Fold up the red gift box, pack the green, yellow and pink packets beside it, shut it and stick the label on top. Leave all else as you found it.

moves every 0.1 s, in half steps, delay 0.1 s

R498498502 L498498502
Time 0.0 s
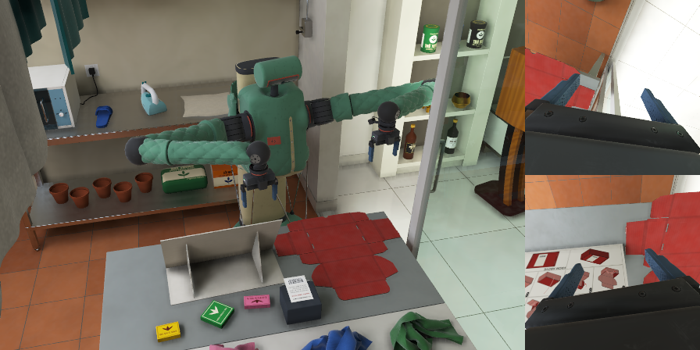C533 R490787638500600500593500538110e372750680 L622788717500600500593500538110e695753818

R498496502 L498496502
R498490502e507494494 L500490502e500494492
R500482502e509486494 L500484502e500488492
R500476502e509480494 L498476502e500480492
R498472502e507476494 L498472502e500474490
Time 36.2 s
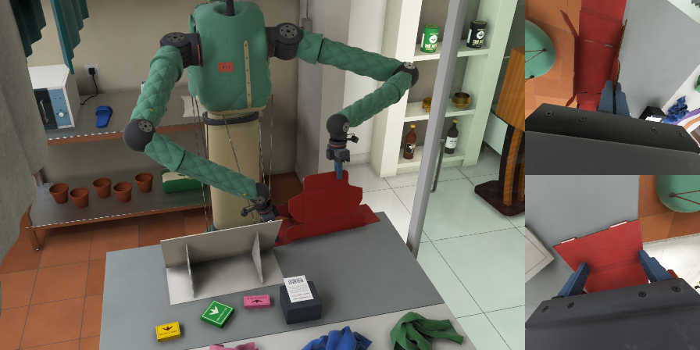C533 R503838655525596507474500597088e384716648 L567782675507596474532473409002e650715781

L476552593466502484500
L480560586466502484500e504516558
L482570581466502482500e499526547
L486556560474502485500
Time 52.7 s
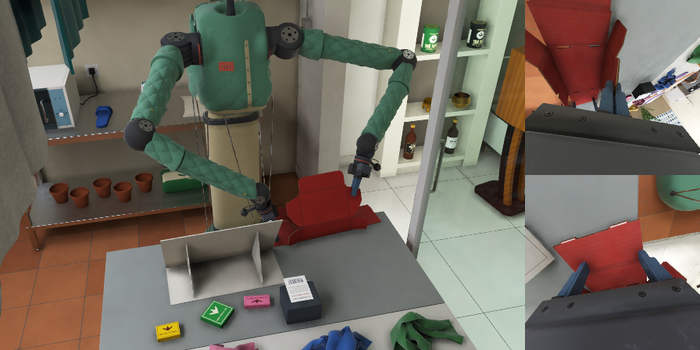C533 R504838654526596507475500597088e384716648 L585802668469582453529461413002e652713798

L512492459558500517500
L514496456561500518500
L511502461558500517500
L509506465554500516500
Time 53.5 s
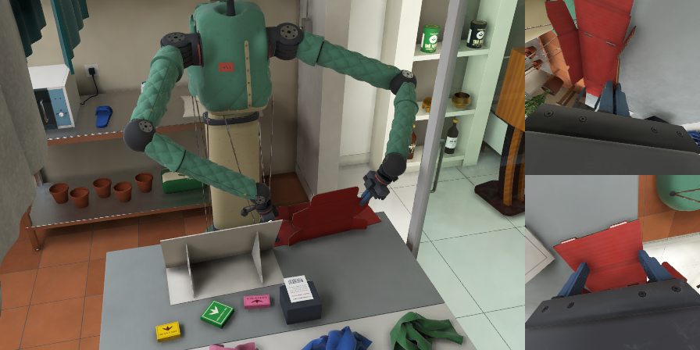C533 R504838654525596507475500597088e384715648 L589801654451587508530525408002e646722771

L492498522474500491500
L492498520471500489500
L493498514478500492500
hold
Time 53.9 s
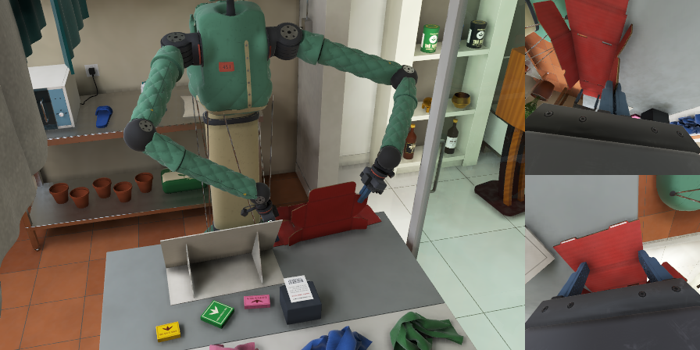C533 R504838654525596507475500597088e384716648 L588801658456590491531505405002e649719780

hold
L496500501
L496500501500500500538
hold
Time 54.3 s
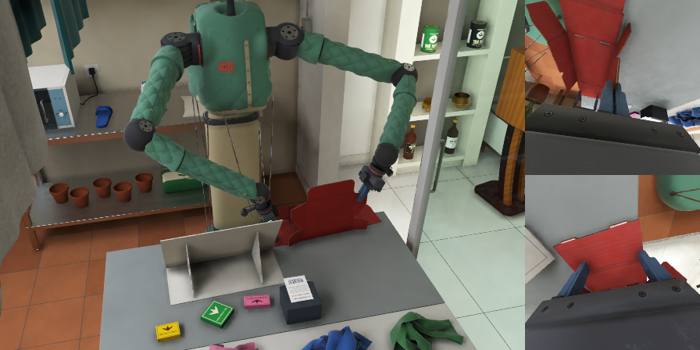C533 R504838654526596507475500597088e384716648 L588800659457590490531504405002e649719781

hold
hold
hold
hold
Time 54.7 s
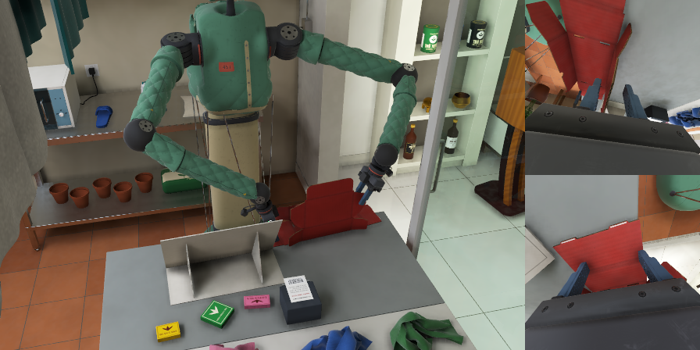C533 R504838654526596507475500597088e384716648 L588801659457590490531504405040e649719781

L498496502
L509480504
L526456507e508476509
L535442511
L535440511
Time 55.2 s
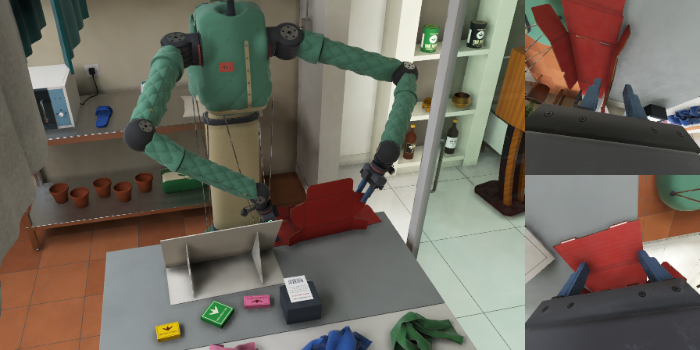C533 R504838654526596507475500597088e384716648 L592795660457590489531504405040e651714784

L524458509
L509478504
hold
hold
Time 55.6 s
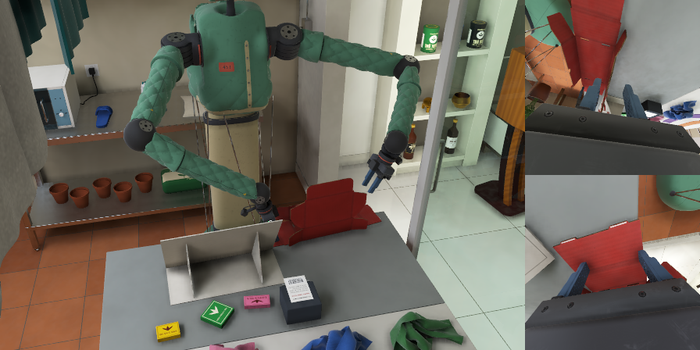C533 R504838654526596507475500597088e384716648 L596788661457590490531504405040e652712786

L519522504491490496460
L541548510482482491500
L554564516478476490500
L553570512474476491500
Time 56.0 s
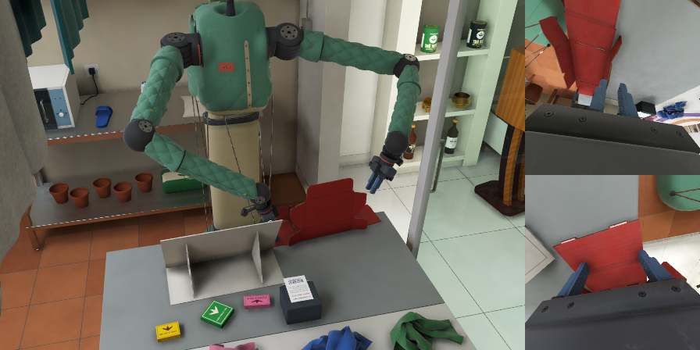C533 R504838654526596507475500597088e384716648 L602795662462590479539495408000e653711794

L530576496473480499500
L502580479475488507500
L483586469476492513500
L476582462477494517500e483558469
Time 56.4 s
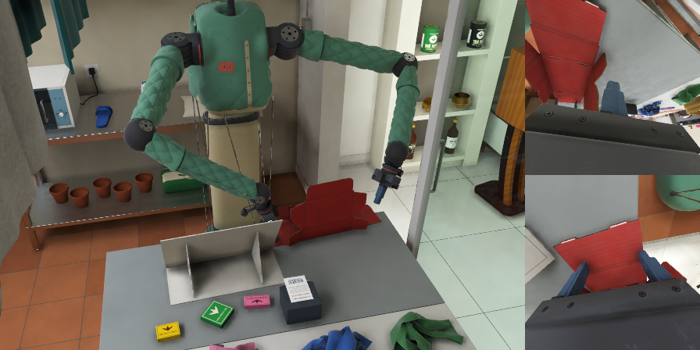C533 R504838654526596507475500597088e384716648 L607812660464583458550479416000e651717796

L471576457479494518500
L469568455482494520500
L468558482490492520500
L474538511497490517500
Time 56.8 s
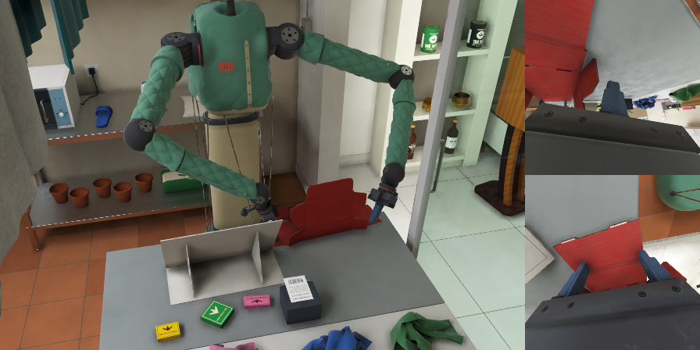C533 R504838654526596507475500597088e384716648 L601828652455571446557476421000e647730791

L479522537505490513500
L479514549511486512500
L478514551521474514500
L474516544528464517500
